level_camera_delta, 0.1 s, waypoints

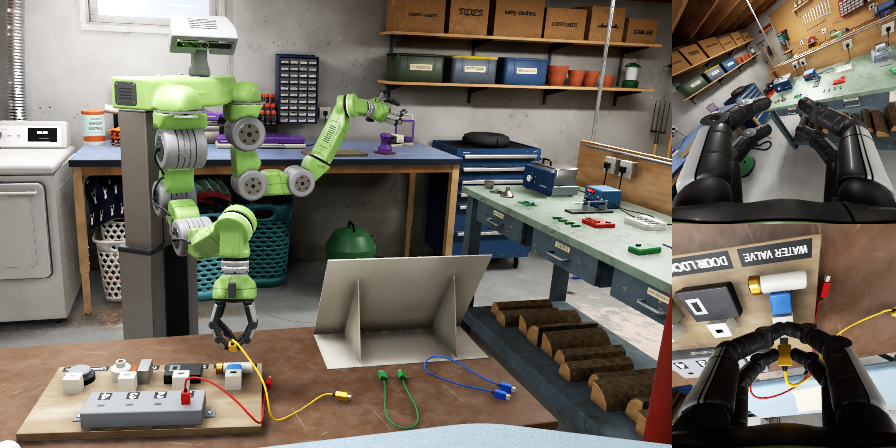R -200 605 1226, 2 97 -24, 100 -2 2, 0, tips 18 -4 142, 18 5 143, -18 13 146, -18 -13 146. L 236 184 2291, 75 10 65, 53 48 -70, 29, tips 18 23 147, 18 -23 146, -18 -23 146, -18 23 146. Base. Camera 726, 1 26 97, 100 -4 0

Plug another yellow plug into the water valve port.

R500500500499499500500t500496501i500503502m500495498r500505498 L500500500 B500500500
